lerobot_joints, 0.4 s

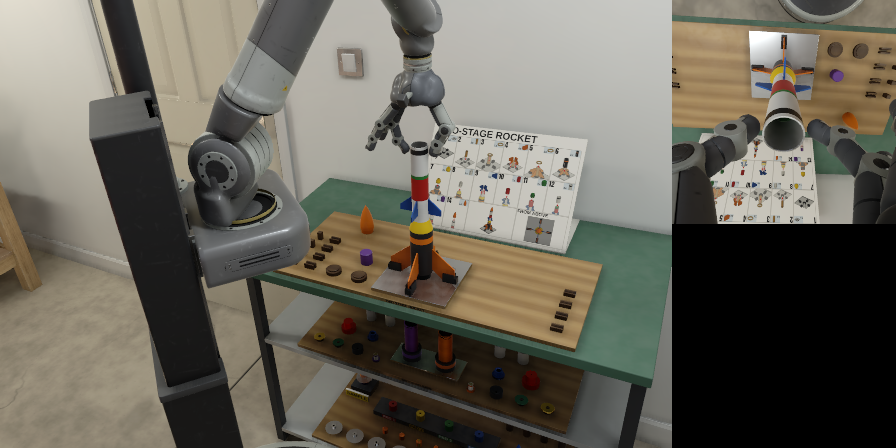R joints 34 28 65 116 -49 65 -101, 495 159 375, 0 1 -100, -65 76 1, 47, tips 0 -36 176, 30 106 171, 0 34 178, -30 108 170. Torso joints 907. Base. Camera -65 -970 912, 26 83 -50, 94 -34 -9
{"j1.pos": 34.2, "j2.pos": 28.5, "j3.pos": 65.2, "j4.pos": 115.7, "j5.pos": -48.7, "j6.pos": 64.8, "j7.pos": -101.0, "grip.pos": 31, "thumb_x.pos": 0.0, "thumb_y.pos": -36.2, "thumb_z.pos": 175.6, "index_x.pos": 30.3, "index_y.pos": 106.0, "index_z.pos": 170.6, "middle_x.pos": 0.0, "middle_y.pos": 33.9, "middle_z.pos": 178.0, "ring_x.pos": -30.3, "ring_y.pos": 108.0, "ring_z.pos": 169.6, "t1.pos": 906.7, "forward.pos": 0.0, "left.pos": 0.0, "turn_left.pos": 0.0}

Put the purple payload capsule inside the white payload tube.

{"j1.pos": 34.9, "j2.pos": 27.6, "j3.pos": 66.1, "j4.pos": 115.3, "j5.pos": -48.0, "j6.pos": 65.9, "j7.pos": -102.1, "grip.pos": 32, "thumb_x.pos": 0.0, "thumb_y.pos": -37.6, "thumb_z.pos": 175.5, "index_x.pos": 30.3, "index_y.pos": 123.9, "index_z.pos": 156.9, "middle_x.pos": 0.0, "middle_y.pos": 34.8, "middle_z.pos": 177.9, "ring_x.pos": -30.3, "ring_y.pos": 123.6, "ring_z.pos": 156.9, "t1.pos": 906.8, "forward.pos": 0.0, "left.pos": 0.0, "turn_left.pos": 0.0}
